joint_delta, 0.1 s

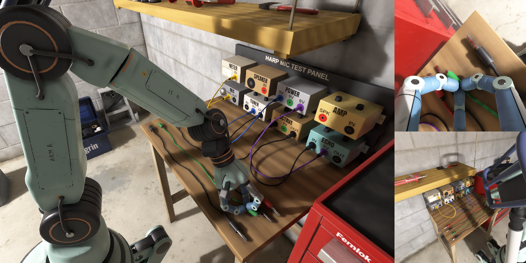R joints 14 -7 130 -43 35 -87, 365 -198 20, 15 -49 -86, -26 82 -51, 5, tips 0 -12 130, 9 4 132, -10 4 133. Torso joints 8. Base. Camera 96 -428 535, 40 70 -60, 84 -53 -6

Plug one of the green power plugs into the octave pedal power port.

R486463489530525416495t500502500i493497495m507497495
